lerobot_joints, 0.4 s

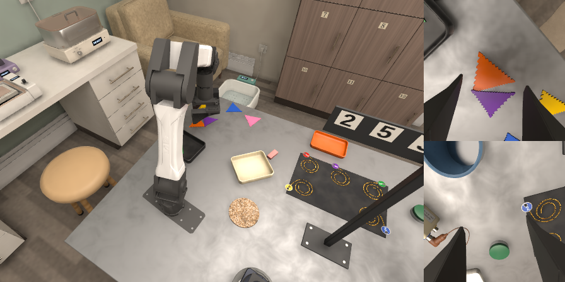R joints 0 4 99 77 89 -2, 307 -299 127, -1 1 -100, -4 100 1, 75. L joints -21 22 96 62 90 -72, 373 462 44, 0 -1 -100, 78 62 -1, 75. Camera -98 44 640, 52 37 -77, 58 -82 0
{"right_j1.pos": 0.2, "right_j2.pos": 4.4, "right_j3.pos": 98.7, "right_j4.pos": 77.3, "right_j5.pos": 89.4, "right_j6.pos": -2.0, "right_grip.pos": 100, "left_j1.pos": -20.7, "left_j2.pos": 22.2, "left_j3.pos": 95.6, "left_j4.pos": 62.4, "left_j5.pos": 89.6, "left_j6.pos": -72.3, "left_grip.pos": 100}

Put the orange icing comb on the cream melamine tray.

{"right_j1.pos": 0.2, "right_j2.pos": 4.4, "right_j3.pos": 98.7, "right_j4.pos": 77.3, "right_j5.pos": 89.4, "right_j6.pos": -2.0, "right_grip.pos": 100, "left_j1.pos": -19.7, "left_j2.pos": 23.5, "left_j3.pos": 96.6, "left_j4.pos": 59.3, "left_j5.pos": 89.6, "left_j6.pos": -71.9, "left_grip.pos": 96}
